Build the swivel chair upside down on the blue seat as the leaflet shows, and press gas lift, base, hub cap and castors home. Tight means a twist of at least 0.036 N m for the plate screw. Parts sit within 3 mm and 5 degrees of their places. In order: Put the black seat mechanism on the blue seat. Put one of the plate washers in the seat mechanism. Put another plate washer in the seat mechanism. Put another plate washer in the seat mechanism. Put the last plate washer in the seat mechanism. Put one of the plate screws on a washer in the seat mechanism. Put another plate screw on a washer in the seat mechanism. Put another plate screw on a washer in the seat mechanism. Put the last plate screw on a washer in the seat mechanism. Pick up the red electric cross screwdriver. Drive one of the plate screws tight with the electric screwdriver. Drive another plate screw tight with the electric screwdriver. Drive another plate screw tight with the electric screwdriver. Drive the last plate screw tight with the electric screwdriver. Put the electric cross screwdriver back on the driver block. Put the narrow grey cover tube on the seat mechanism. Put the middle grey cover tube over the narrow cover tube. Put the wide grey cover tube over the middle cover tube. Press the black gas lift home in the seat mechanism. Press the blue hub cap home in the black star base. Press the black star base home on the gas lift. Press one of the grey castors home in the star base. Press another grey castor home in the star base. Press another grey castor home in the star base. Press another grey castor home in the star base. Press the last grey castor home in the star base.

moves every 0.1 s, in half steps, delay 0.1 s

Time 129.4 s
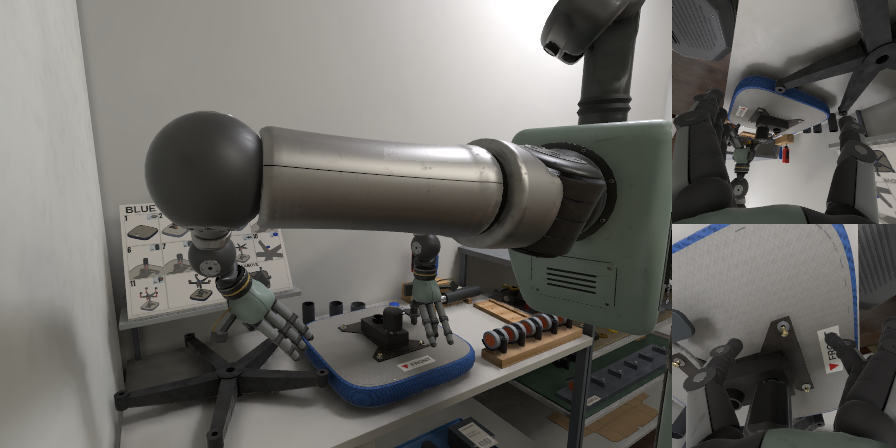C509 R557612484499600500521500402095t500442645i523602629m500554647r477601631e612506520 L465584422533584544420500560126t500576645i523426647m500426647r477426647e474500326

Rt500507499m500489497
Rt500508500m500489493
Rt500508500m500490489
Rt500508497m500490486
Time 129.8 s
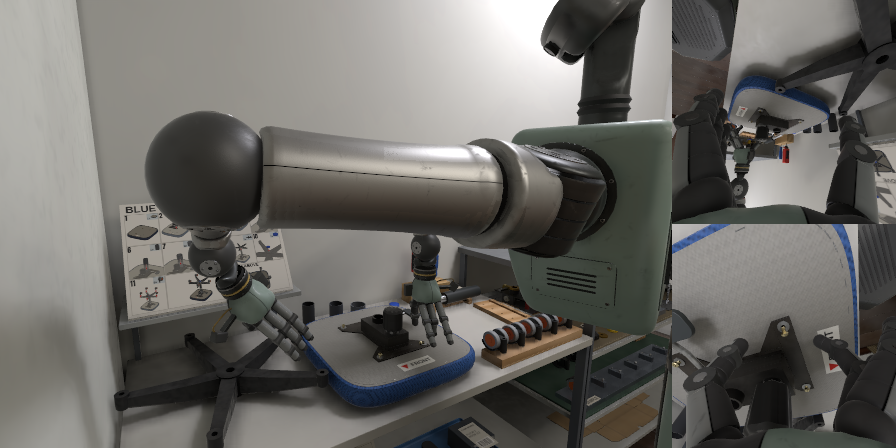C509 R557612484499600500521500402073t500449645i523602629m500540642r477601631e612506520 L465584422533584544420500560126t500576645i523426647m500426647r477426647e474500326

Rt500509494m500490490
Rt500509491m500490494
Rt500509489m500490499
Rt500509489m500490500
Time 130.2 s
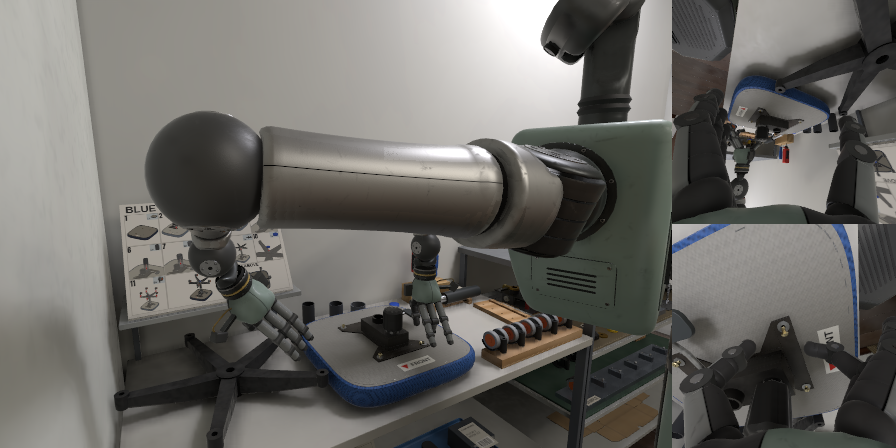C509 R557612484499600500521500402050t500460639i523602629m500527631r477601631e612506520 L465584422533584544420500560126t500576645i523426647m500426647r477426647e474500326

Rt500509492
Rt500508496m500495500
Rt500507499m500496500
Rt500506500m500497500
